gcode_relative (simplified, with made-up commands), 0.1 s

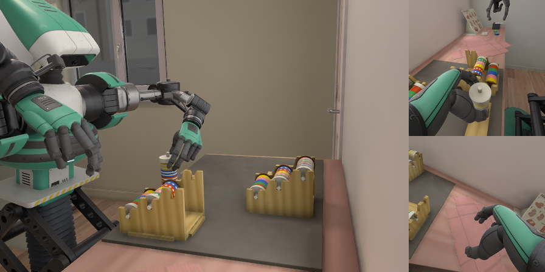R 410 -298 1090, 1 18 -98, 100 -7 0, 65, tips 15 7 124, 23 87 125, 6 87 125, -10 40 66, -22 39 59. L 368 107 978, -39 -39 -84, -63 77 -7, 63, tips 15 -8 125, 23 -86 126, 6 -86 125, -10 -40 66, -22 -39 60. Base. Camera 878 -763 1260, -41 89 -20, 91 41 -4

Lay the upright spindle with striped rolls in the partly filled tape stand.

T1 G91 G1 X0.0 Y0.0 Z0.0 A0.0 B0.0 C0.0 S64.8
T2 G91 G1 X0.5 Y0.9 Z-4.9 A-1.9 B2.9 C1.6 S63.3
